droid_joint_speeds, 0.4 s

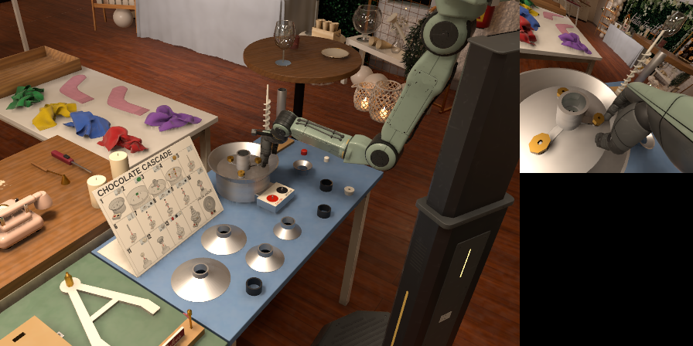R joints -33 8 88 -27 -69 64, 584 243 123, 7 16 -98, 92 -40 0, 17, tips 20 31 149, 20 82 150, 8 52 89, -13 48 80. Torso joints 828. Base. Camera -771 996 1113, 73 -40 -56, -46 -89 3

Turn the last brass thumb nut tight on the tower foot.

[0.08, 0.13, -0.17, 0.03, 0.08, -0.05, 0.86, 0.000, 0.000, 0.000, 0.002, 0.006, 0.001, 0.000, 0.000, 0.000, 0.000, 0.000, 0.000, 0.000, 0.000, 0.000, 0.000]
